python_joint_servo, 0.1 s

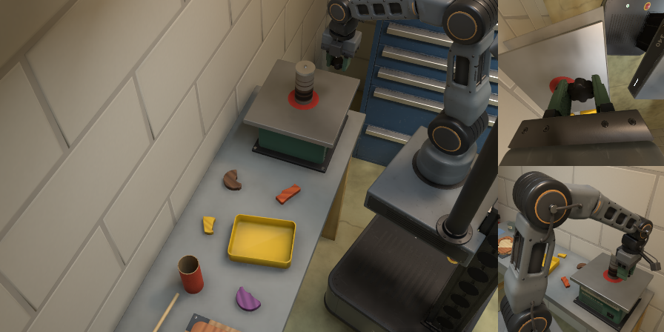R joints 3 4 113 0 63 -105, 435 -22 264, 0 0 -100, -98 -20 0, 36. Torso joints 479. Camera -132 1011 1287, 41 -45 -79, -77 -64 -4
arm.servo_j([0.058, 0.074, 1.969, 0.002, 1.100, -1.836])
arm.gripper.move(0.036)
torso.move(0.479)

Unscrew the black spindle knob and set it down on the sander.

arm.servo_j([0.073, 0.114, 2.034, 0.001, 0.994, -1.551])
arm.gripper.move(0.001)
